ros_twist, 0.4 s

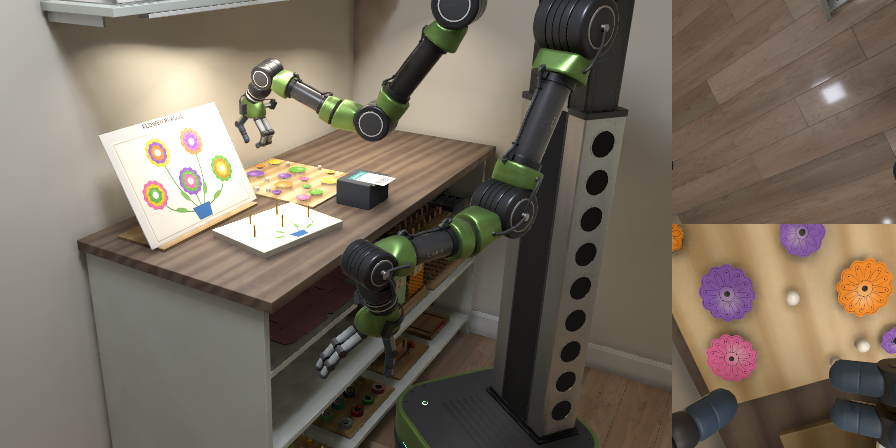R 506 -649 929, 0 0 -100, -43 90 0, 48, tips 0 -33 130, 12 32 131, -12 32 131. L 566 326 765, 32 -11 -94, -95 -7 -31, 126, tips 0 75 145, 12 -74 147, -12 -74 147. Base. Camera 1011 1373 1538, -33 -86 -39, -94 35 1

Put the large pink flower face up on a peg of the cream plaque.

right_twist: {linear: {x: 0.046, y: -0.044, z: -0.094}, angular: {x: 0.00, y: 0.00, z: -0.30}}
right_gripper: {position: 0.048}
right_thumb: {thumb_x: 0.000, thumb_y: 0.000, thumb_z: 0.000}
right_index: {index_x: 0.000, index_y: 0.000, index_z: 0.000}
right_middle: {middle_x: 0.000, middle_y: 0.000, middle_z: 0.000}
left_twist: {linear: {x: 0.000, y: 0.000, z: 0.000}, angular: {x: 0.00, y: 0.00, z: 0.00}}
left_gripper: {position: 0.126}
left_thumb: {thumb_x: 0.000, thumb_y: 0.000, thumb_z: 0.000}
left_index: {index_x: 0.000, index_y: 0.000, index_z: 0.000}
left_middle: {middle_x: 0.000, middle_y: 0.000, middle_z: 0.000}
cmd_vel: {linear: {x: 0.000, y: 0.000}, angular: {z: 0.000}}
